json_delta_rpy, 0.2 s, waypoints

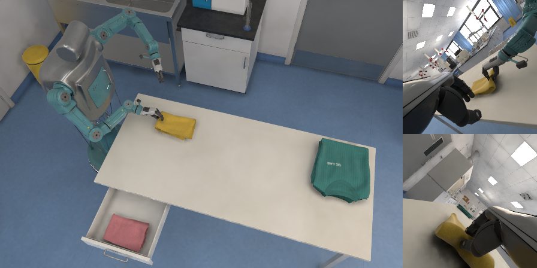R 501 9 869, 62 2 -78, 78 3 62, 6, tips 16 31 124, 22 51 126, 5 54 125. L 425 231 979, 21 -27 -94, -58 74 -34, 30, tips 15 -25 124, 21 -70 125, 4 -70 125. Base. Camera 1161 -1072 2678, -18 49 -85, 96 29 -3

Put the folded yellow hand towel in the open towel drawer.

{"right": {"position": {"x": 5.6, "y": -0.3, "z": 40.3}, "rotation": {"roll": -0.1, "pitch": -0.1, "yaw": 0.0}, "grip": 0.00, "thumb": {"thumb_x": 3.1, "thumb_y": 36.2, "thumb_z": -16.1}, "index": {"index_x": -4.1, "index_y": -26.5, "index_z": -13.5}, "middle": {"middle_x": 0.1, "middle_y": -10.8, "middle_z": -5.8}}, "left": {"position": {"x": 0.1, "y": -0.1, "z": -0.4}, "thumb": {"thumb_x": 0.2, "thumb_y": -0.1, "thumb_z": 0.0}, "index": {"index_x": 0.0, "index_y": -0.1, "index_z": 0.0}, "middle": {"middle_x": 0.0, "middle_y": 0.1, "middle_z": -0.7}}, "base": {"forward": -0.5, "left": 0.0, "turn_left": 0.0}}
